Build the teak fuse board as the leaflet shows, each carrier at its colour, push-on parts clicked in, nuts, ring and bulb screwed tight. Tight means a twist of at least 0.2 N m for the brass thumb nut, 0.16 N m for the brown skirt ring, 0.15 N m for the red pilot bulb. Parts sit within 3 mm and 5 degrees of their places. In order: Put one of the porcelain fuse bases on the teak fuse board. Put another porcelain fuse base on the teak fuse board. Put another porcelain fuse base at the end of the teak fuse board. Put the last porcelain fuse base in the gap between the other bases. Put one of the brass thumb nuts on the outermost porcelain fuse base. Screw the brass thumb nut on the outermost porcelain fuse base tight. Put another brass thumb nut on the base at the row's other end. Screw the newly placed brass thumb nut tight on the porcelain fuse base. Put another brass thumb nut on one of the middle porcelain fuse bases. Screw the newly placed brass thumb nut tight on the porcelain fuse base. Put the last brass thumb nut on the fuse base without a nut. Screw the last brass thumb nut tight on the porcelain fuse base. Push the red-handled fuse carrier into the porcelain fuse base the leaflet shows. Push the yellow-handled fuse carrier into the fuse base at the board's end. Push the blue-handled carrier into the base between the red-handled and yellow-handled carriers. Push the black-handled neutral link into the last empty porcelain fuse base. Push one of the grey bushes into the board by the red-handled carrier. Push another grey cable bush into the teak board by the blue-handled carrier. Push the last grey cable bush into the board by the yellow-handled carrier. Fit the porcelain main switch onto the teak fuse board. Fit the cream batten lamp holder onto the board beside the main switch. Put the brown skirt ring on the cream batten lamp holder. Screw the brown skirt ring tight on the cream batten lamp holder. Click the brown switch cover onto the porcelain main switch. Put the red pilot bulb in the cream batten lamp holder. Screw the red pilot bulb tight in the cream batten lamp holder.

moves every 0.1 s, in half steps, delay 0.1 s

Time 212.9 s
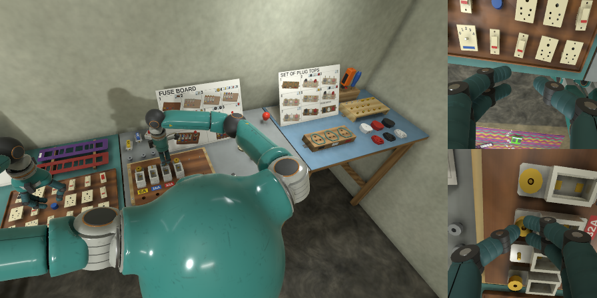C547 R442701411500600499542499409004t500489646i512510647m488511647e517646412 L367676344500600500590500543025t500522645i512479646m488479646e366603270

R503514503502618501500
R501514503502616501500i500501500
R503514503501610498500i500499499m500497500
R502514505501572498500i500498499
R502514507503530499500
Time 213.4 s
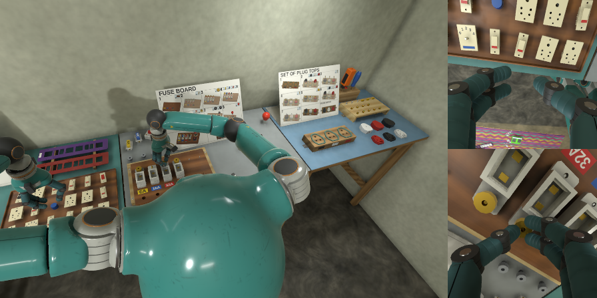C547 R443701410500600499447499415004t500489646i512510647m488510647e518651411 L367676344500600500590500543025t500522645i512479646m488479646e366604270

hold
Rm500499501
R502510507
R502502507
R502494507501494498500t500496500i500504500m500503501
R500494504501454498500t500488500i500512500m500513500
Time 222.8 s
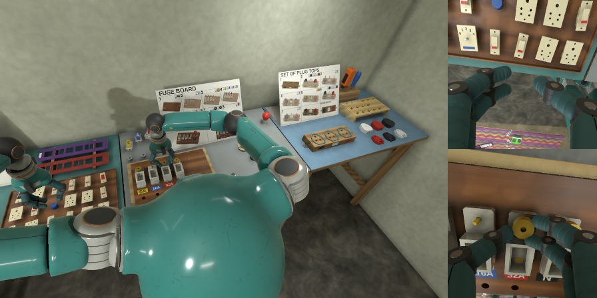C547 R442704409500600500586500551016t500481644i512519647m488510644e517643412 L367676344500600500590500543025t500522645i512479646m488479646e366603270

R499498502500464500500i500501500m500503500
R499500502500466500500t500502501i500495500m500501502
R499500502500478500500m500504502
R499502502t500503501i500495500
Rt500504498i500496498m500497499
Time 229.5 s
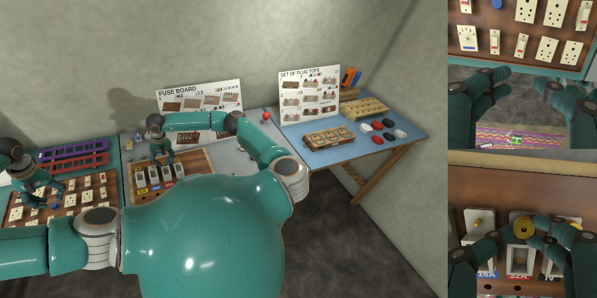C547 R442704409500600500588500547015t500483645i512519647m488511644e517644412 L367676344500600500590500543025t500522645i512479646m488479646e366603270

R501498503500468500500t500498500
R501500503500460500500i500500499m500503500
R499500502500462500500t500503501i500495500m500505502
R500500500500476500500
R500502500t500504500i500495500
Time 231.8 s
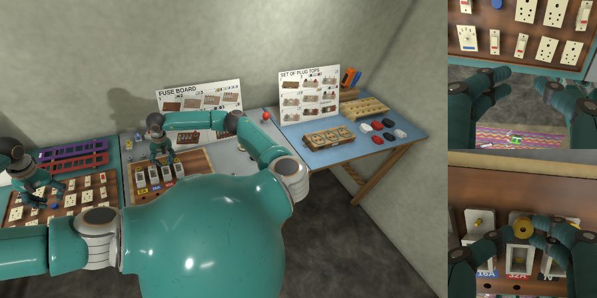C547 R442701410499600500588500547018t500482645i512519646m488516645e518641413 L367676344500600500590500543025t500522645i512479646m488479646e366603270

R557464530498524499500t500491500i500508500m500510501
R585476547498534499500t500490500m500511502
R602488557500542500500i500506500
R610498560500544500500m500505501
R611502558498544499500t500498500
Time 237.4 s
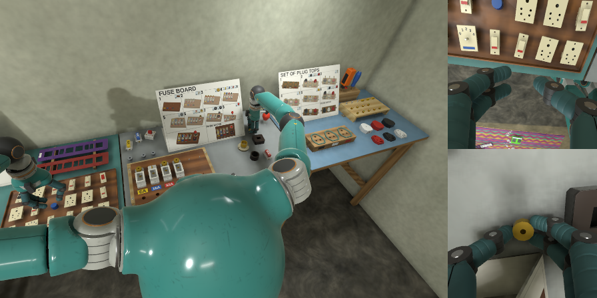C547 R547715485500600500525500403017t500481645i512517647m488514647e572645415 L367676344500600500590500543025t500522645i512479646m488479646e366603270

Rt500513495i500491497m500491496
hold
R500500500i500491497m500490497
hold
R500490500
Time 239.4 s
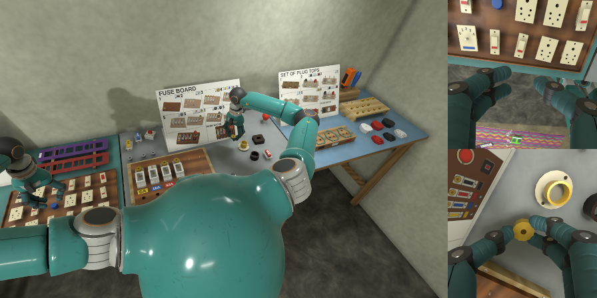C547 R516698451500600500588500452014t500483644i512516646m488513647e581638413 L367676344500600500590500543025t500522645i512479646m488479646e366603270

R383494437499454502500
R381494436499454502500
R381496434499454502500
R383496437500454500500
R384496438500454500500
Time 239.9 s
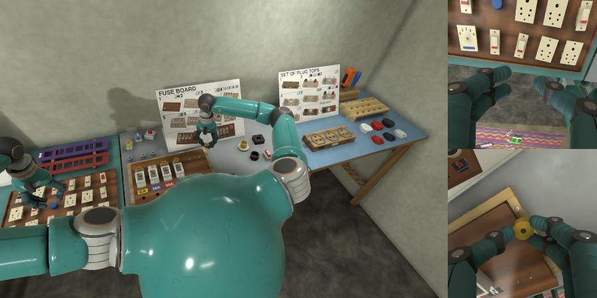C547 R485697433500600500600500493013t500483644i512516646m488512646e558641419 L367676344500600500590500543025t500522645i512479646m488479646e366603270

R383496437500456500500
R381496434499454502500
R383496437499454502500
R388496439500456500500
R396500442500460500500
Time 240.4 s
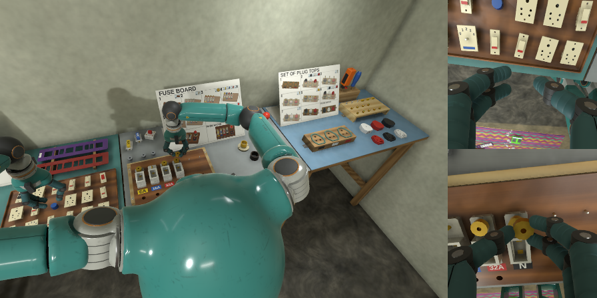C547 R453696416500600499593501536013t500483644i512516646m488512646e529641417 L367676344500600500590500543025t500522645i512479646m488479646e366604270

R413504453501466503500
R432508464501474503500
R455510477500482500500
R475510486500490500500
R489506494
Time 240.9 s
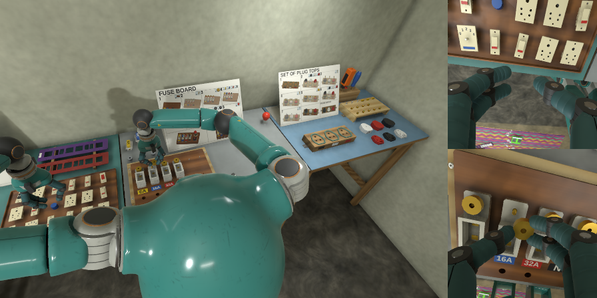C547 R433697404500600499580500561013t500483644i512516646m488512646e507640408 L367676344500600500590500543025t500522645i512479646m488479646e366604270

R496504499t500510497i500490497m500492497
hold
hold
hold
hold
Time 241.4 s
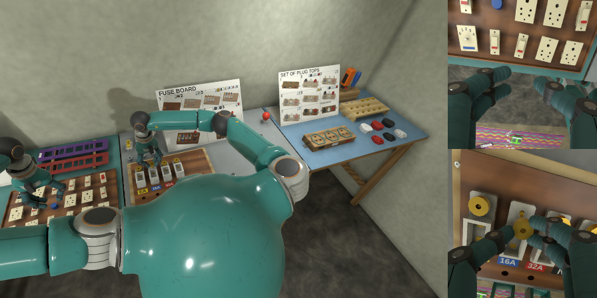C547 R431699404500600499579500562013t500483645i512515646m488512646e506640407 L367676344500600500590500543025t500522645i512479646m488479646e366603270

R497500501
R494504504
R492506505
R493506506
R497506503
R499508502
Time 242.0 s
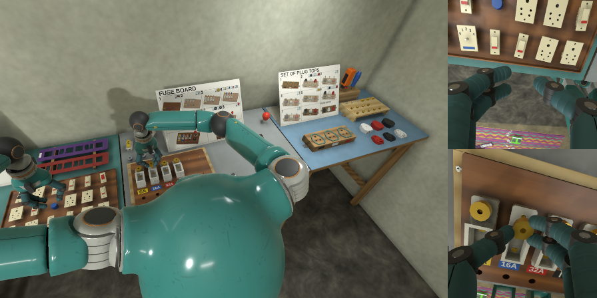C547 R430700405500600499579500562013t500483645i512515646m488512646e505640406 L367676344500600500590500543025t500522645i512479646m488479646e366603270

R500512500
R500512500
R500512500
R500510500
R500500500t500512495
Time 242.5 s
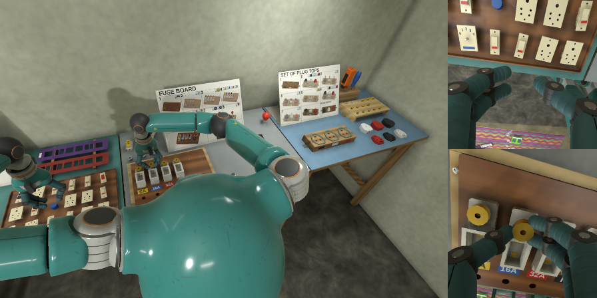C547 R429702405500600499579500562013t500483645i512515646m488512646e504641406 L367676344500600500590500543025t500522645i512479646m488479646e366603270

hold
hold
hold
hold
hold
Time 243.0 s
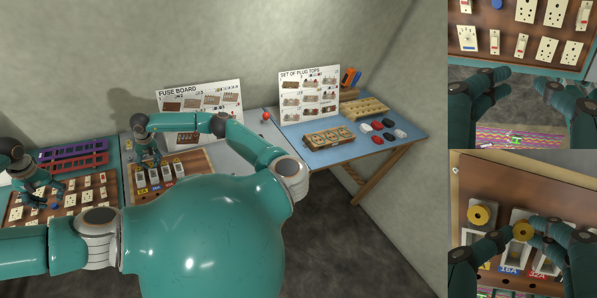C547 R429702405500600499579500562013t500483645i512515646m488512646e504641406 L367676344500600500590500543025t500522645i512479646m488479646e366604270

R503488499
R504478495
R507480494
R507492492
R505498493
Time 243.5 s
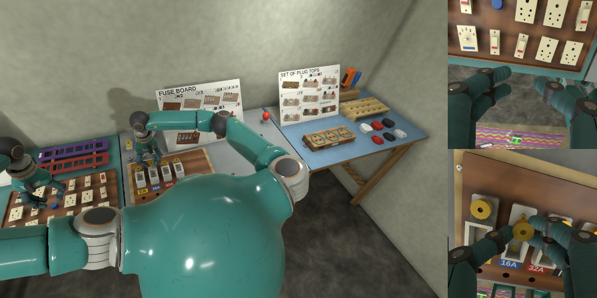C547 R430699404500600500579500562013t500483645i512515646m488512646e505640406 L367676344500600500590500543025t500522645i512479646m488479646e366603270

hold
hold
hold
R499500502
R496502505501500496500
R493504508
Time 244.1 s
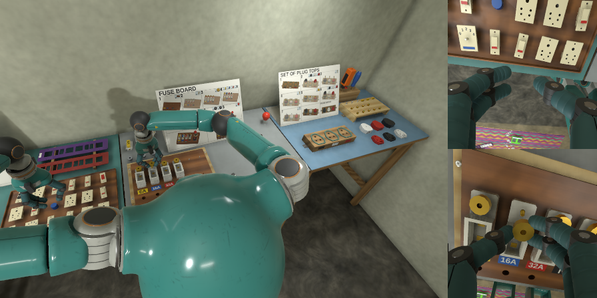C547 R431698404501600500579499562013t500483645i512515646m488512646e505640406 L367676344500600500590500543025t500522645i512479646m488479646e366603270

R493504508501500496500
R495506509503500497500
R497506503
R497508501
R500510500
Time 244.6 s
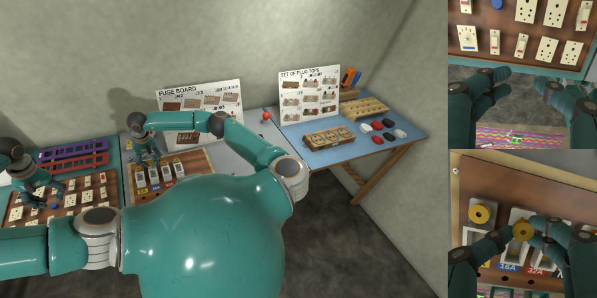C547 R429700405503600501579497562013t500483645i512515646m488512646e503639405 L367676344500600500590500543025t500522645i512479646m488479646e366603270

R500510500
R500510500
R500510500
R500510500
R500510500
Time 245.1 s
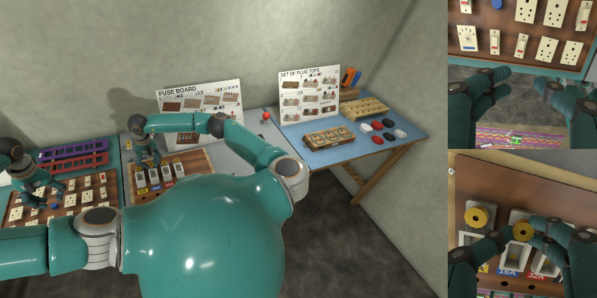C547 R429703405503600501579497562013t500483645i512515646m488512646e503641404 L367676344500600500590500543025t500522645i512479646m488479646e366603270

R500510500
R500508500
hold
R500500500
hold
Ri500490496m500493498
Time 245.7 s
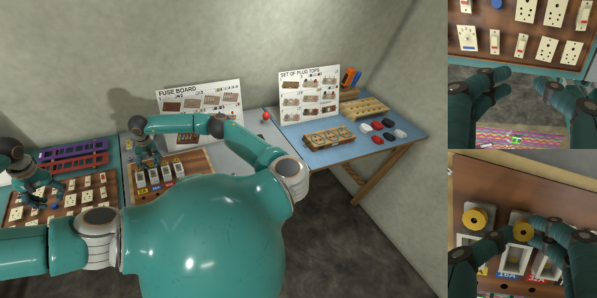C547 R429704405503600501579497562013t500483645i512515646m488512646e502642404 L367676344500600500590500543025t500522645i512479646m488479646e366604270

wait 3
R501500498t500507498i500494498m500496499
R501498498t500501500i500499500m500499500
Rt500499500i500501500m500501500
R500496500t500498500i500502500m500503500
R500488500t500497500i500503500m500504500
R500480500t500505499i500496499m500496499
R498480499499500504500t500514495i500488496m500488496
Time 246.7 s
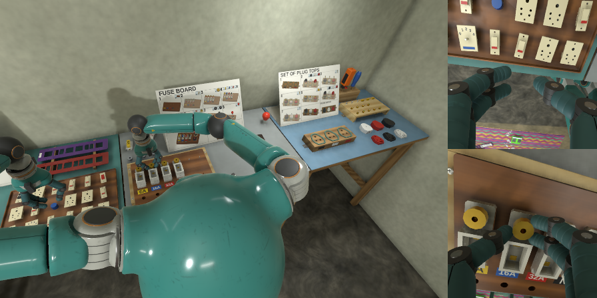C547 R429703405503600501579497562019t500480645i512518647m488515647e503641404 L367676344500600500590500543025t500522645i512479646m488479646e366603270

R496484499498492506500t500521491i500482494m500482493
R497492497497454503500t500522489i500481492m500481492
R501498496497412501500t500496504i500502503m500505503
R503500499500392500500t500499502i500501501m500500501
R504500500500390500500t500492506i500506504m500507504
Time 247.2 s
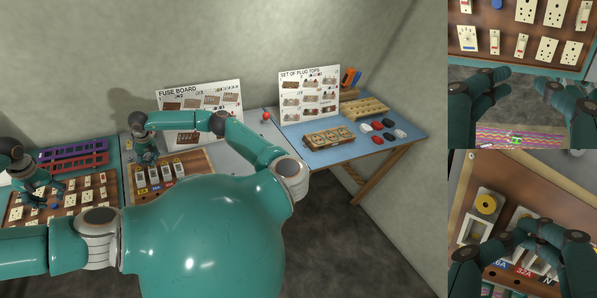C547 R429699404500600500545500589000t500495641i512506644m488505644e504639406 L367676344500600500590500543025t500522645i512479646m488479646e366603270

R504500500500390500500t500501500i500498500m500499500
R504500501500388500500t500496503i500504502m500505502
R504500501501386498500m500503501
R504500501499388497500i500503501
R503500503499388497500
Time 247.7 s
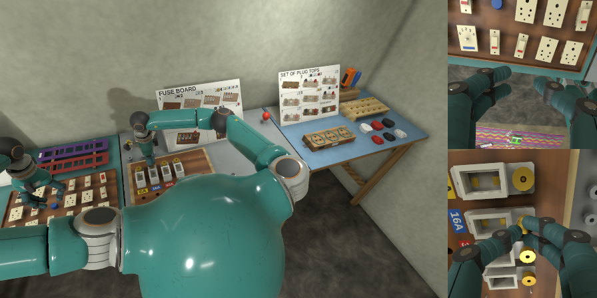C547 R430699404500600500447499585002t500490645i512509646m488509646e505637407 L367676344500600500590500543025t500522645i512479646m488479646e366603270

R502500505500396500500
R501500503500434500500
hold
hold
R500500500500500500500
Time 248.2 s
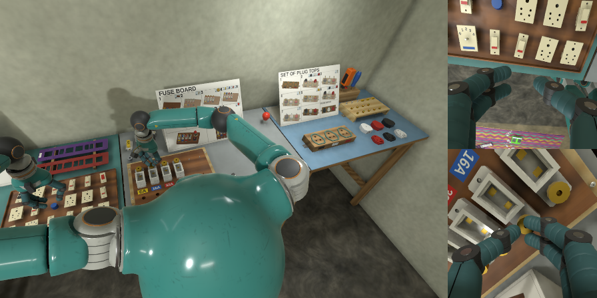C547 R431699405500600500408500540003t500489646i512510646m488510647e505636407 L367676344500600500590500543025t500522645i512479646m488479646e366603270

hold
R500502500
R500510500
R500518500500508500500
R499514497500550500500e499518497
R500512496498596499500
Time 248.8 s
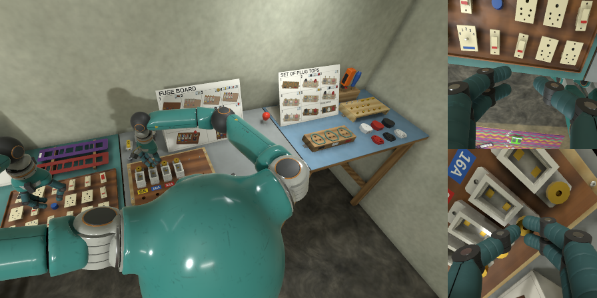C547 R430700405499600501415499553002t500489646i512508646m488509646e505637407 L367676344500600500590500543025t500522645i512479646m488479646e366603270

R500512496498618499500i500502501m500502501
R500512496500622500500i500503502
R497512497500622500500
R497512497498624499500i500504502m500502502
R498512499498622499500
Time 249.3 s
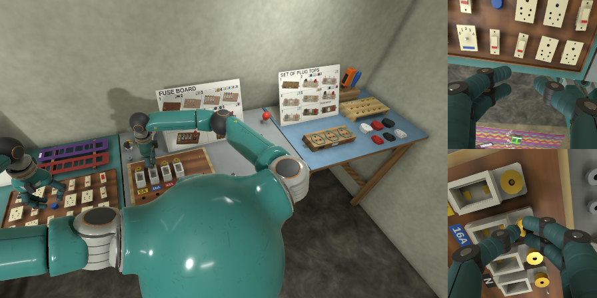C547 R429700405499600501497499600002t500489646i512508645m488509645e505639406 L367676344500600500590500543025t500522645i512479646m488479646e366604270

R498512499500624500500i500505502m500502502
R498512499500622500500i500505503e498518495
R497512501499622502500i500506503m500503503
R499512502499622502500m500504503
R501514503500624500500
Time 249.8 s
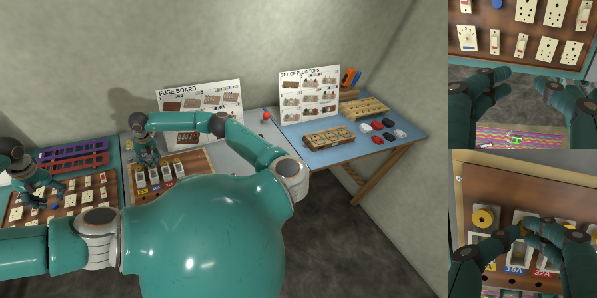C547 R428700405499600500589500546002t500489646i512509646m488509646e504641405 L367676344500600500590500543025t500522645i512479646m488479646e366603270

R501514503500624500500
R501514503500624500500i500507503
R503514503499624502500m500505503
R503514503500622500500e504524500
R504514501500622500500e503524497
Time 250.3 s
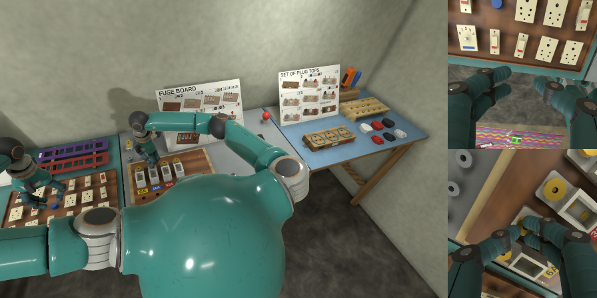C547 R429700406500600500573500432002t500489646i512509646m488509646e503643405 L367676344500600500590500543025t500522645i512479646m488479646e366604270

R506514500500624500500i500508503e505522498
R506514500502624501500m500506503
R507516498500622500500i500508502
R505516498500622500500
R505516498500616500500
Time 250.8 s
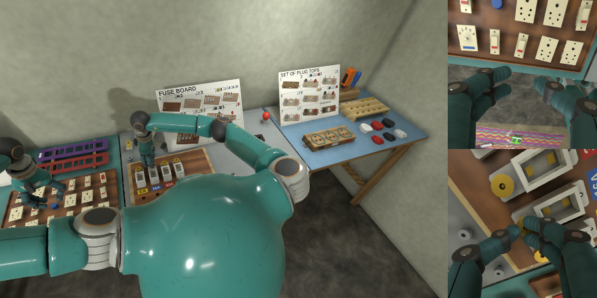C547 R430700407499600500481500402002t500489646i512509646m488509646e505646405 L367676344500600500590500543025t500522645i512479646m488479646e366603270

R505514498501574498500i500508503m500507503
R503514499499528497500i500508503
R503516499499506497500
hold
R503514499
R501506498m500507503
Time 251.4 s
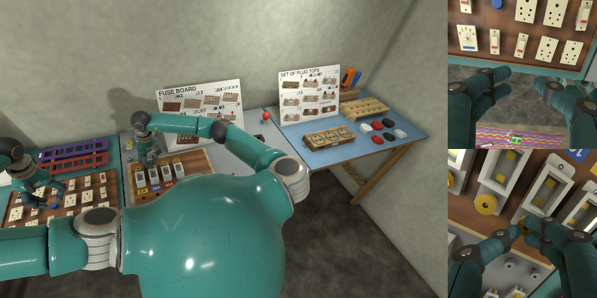C547 R430700406499600500441500419003t500489646i512510646m488509647e505648404 L367676344500600500590500543025t500522645i512479646m488479646e366603270

R501498498501492498500m500507502
R499496497501450498500m500507502
R498498499499406497500
R496500500498386499500i500498499m500498499
R496500500498380499500i500494498m500495498
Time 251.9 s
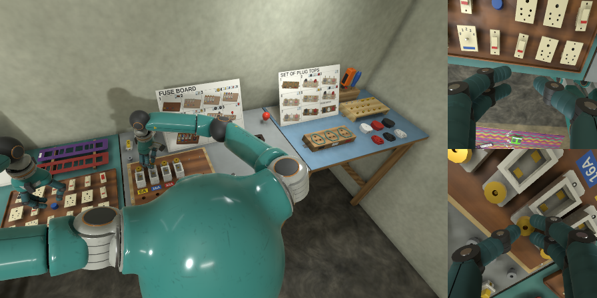C547 R430699406500600500483500401010t500489646i512517649m488516649e504646405 L367676344500600500590500543025t500522645i512479646m488479646e366603270

R496502500500378500500i500494498m500494498e496494499
R496502499500378500500
R497502497500380500500i500498499
R497500497501378498500
R497500497499378497500
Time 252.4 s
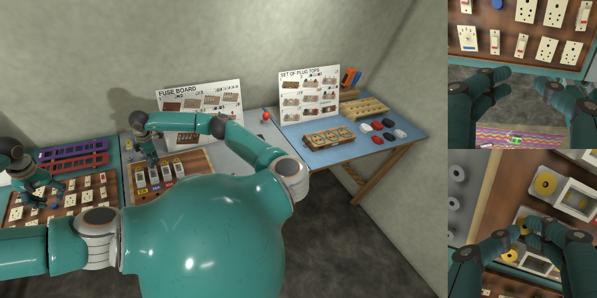C547 R429699406500600501588500452004t500489646i512511647m488510647e504642405 L367676344500600500590500543025t500522645i512479646m488479646e366603270

R498502495498378499500
R500502496498378499500
R501500496500378500500
R501500496500380500500
R504502495498378499500e503502503
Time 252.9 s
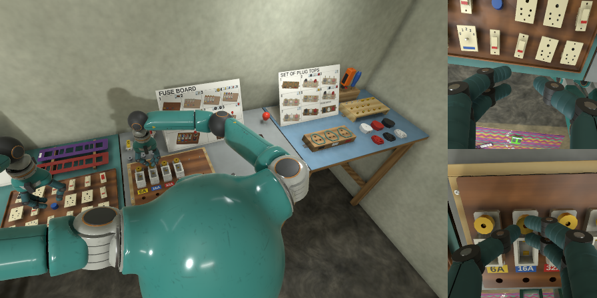C547 R428699405500600500588500548004t500489646i512510646m488510647e503640405 L367676344500600500590500543025t500522645i512479646m488479646e366603270

R506502496499378497500
R505502498500378500500
R504500500500380500500
R504500501498380499500
R504500501499378497500
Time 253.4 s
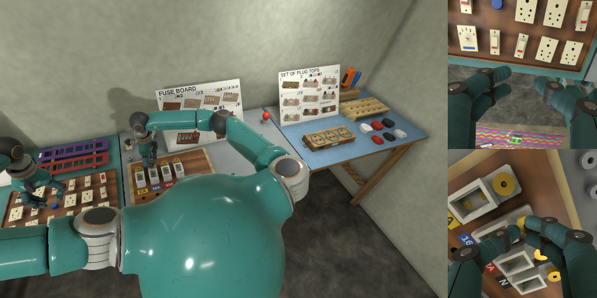C547 R430699404500600500484500599004t500489646i512510646m488510647e505638406 L367676344500600500590500543025t500522645i512479646m488479646e366603270

R504500501501378498500
R504500501500378500500
R503502503498386499500
R501510503498428499500
R499516502500480500500
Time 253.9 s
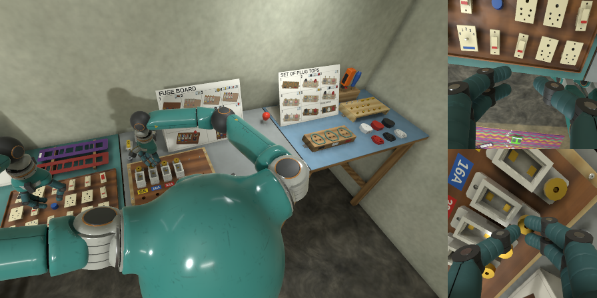C547 R431700405500600500410500545004t500489646i512510646m488510647e505637407 L367676344500600500590500543025t500522645i512479646m488479646e366603270

R499512497500546500500
R500510496500596500500e499516497
R500510496500618500500i500501501m500501501e499518497
R499510497500622500500
R499510497498624499500i500502502
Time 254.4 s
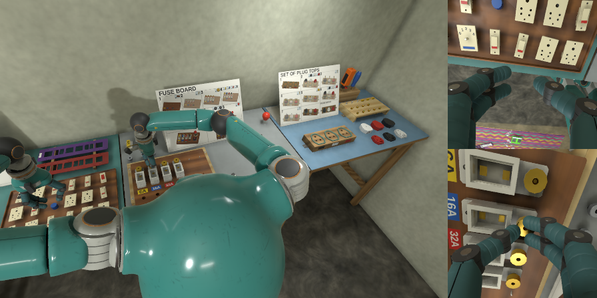C547 R430701405499600500454499589002t500489646i512509646m488509646e505639406 L367676344500600500590500543025t500522645i512479646m488479646e366603270

R499510497498624499500
R498510499500626500500i500503502
R498510499500624500500
R498510499499624502500m500501502
R499510502499624502500i500504502m500502502e500520496
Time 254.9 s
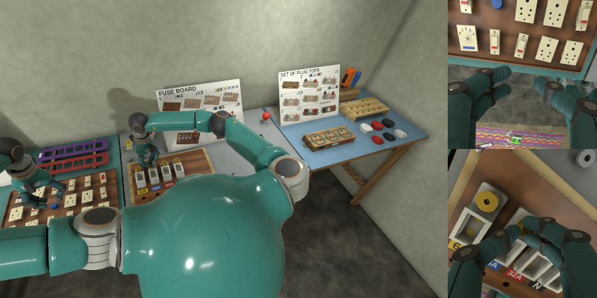C547 R429700405500600501559500581002t500489646i512508646m488509646e504640406 L367676344500600500590500543025t500522645i512479646m488479646e366604270

R499512502500624500500
R499512502498624499500i500505502
R499512502499626502500
R501512503499624502500m500503502
R504512501500624500500i500505502
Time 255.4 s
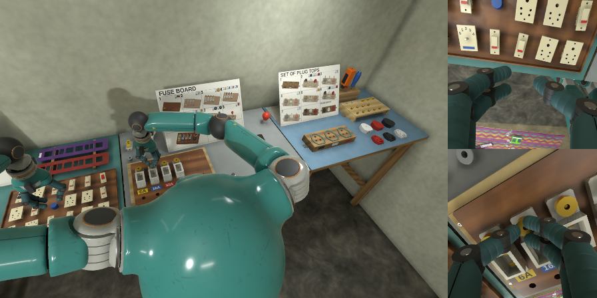C547 R428700406500600500596500471002t500489646i512509646m488509646e503642405 L367676344500600500590500543025t500522645i512479646m488479646e366604270

R504512501500624500500i500506502m500503502
R504512501500624500500m500504502e503522499
R504512501500624500500e503526497
R504512500500624500500i500507502
R504512500502624501500m500505502
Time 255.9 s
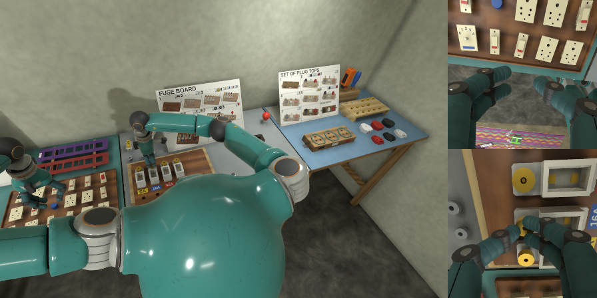C547 R429700407500600500515500401002t500489646i512509646m488509646e504646404 L367676344500600500590500543025t500522645i512479646m488479646e366603270

R505512498502624501500
R505512498500616500500i500507503
R505512498498576499500i500507503
R503512499501530498500m500505503
Ri500508503
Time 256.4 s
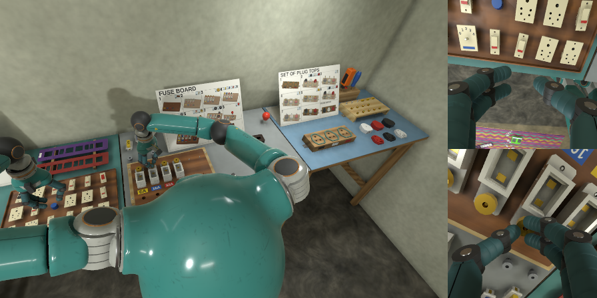C547 R430700406499600500442499418003t500489646i512509646m488510646e505649404 L367676344500600500590500543025t500522645i512479646m488479646e366603270

hold
hold
hold
R503504499i500508503
R501496498499494497500m500505503
R498496499499452497500m500505502
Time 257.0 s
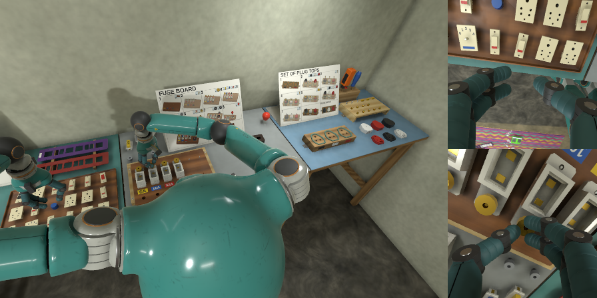C547 R430700407500600500442500419005t500489646i512512647m488511647e505648404 L367676344500600500590500543025t500522645i512479646m488479646e366604270

R496498500500406500500
R496500500500384500500i500496499m500501500
R496500500498380499500i500494498m500497498
R496500500499378497500i500494498m500496498
R496502499500378500500e496494499
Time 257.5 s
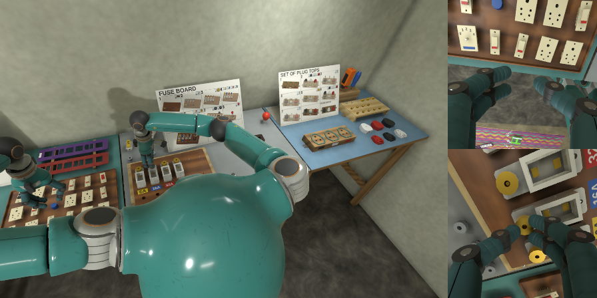C547 R429700406500600500516500401007t500489646i512514648m488514648e504645405 L367676344500600500590500543025t500522645i512479646m488479646e366603270

R497502497500378500500i500498499m500498499
R497500497498380499500
R499500497499378497500
R500502496500378500500
R500502496500380500500
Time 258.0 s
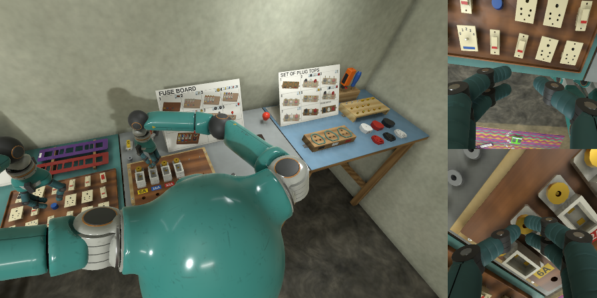C547 R429699406500600500596500473004t500489646i512510647m488510647e503642405 L367676344500600500590500543025t500522645i512479646m488479646e366603270

R501500496498378499500
R501500496498378499500
R501502496500378500500e503500503
R504502495500378500500
R505502498501378498500
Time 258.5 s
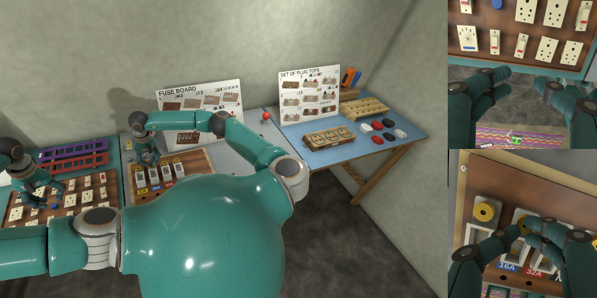C547 R429700405500600500567500575004t500489646i512510647m488510647e504640405 L367676344500600500590500543025t500522645i512479646m488479646e366603270

R504500500501380498500
R504500500498380499500
R504500501498378499500
R503500503500378500500
R504500501501380498500
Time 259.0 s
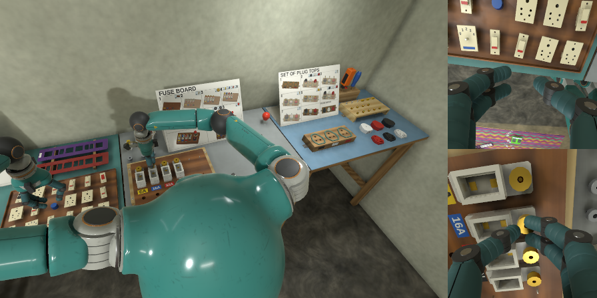C547 R430700404500600500451500587004t500489646i512510647m488510647e505638407 L367676344500600500590500543025t500522645i512479646m488479646e366603270

R504502501499388497500
R501508503498428499500
R501516503500480500500
R500512500500544500500e501516498
R499510497500596500500
